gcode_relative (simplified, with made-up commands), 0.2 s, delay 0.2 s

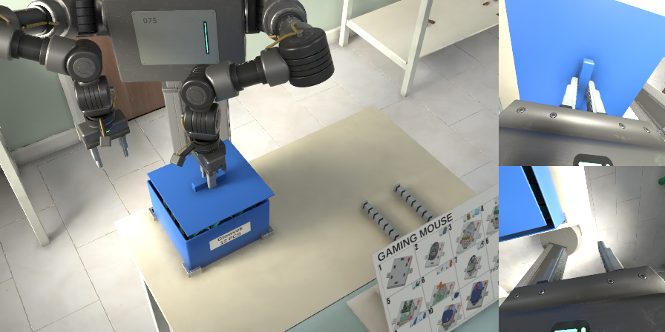R 405 -162 1067, -1 0 -100, 52 -86 0, 58. L 452 84 1028, 0 0 -100, -86 -52 0, 17. Base. Camera 1385 207 2078, -68 -1 -73, 0 100 -2

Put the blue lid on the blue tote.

T1 G91 G1 X1.4 Y-3.2 Z0.2
T2 G91 G1 X-1.0 Y-0.4 Z-2.4 A0.0 B0.0 C0.0 S0.3
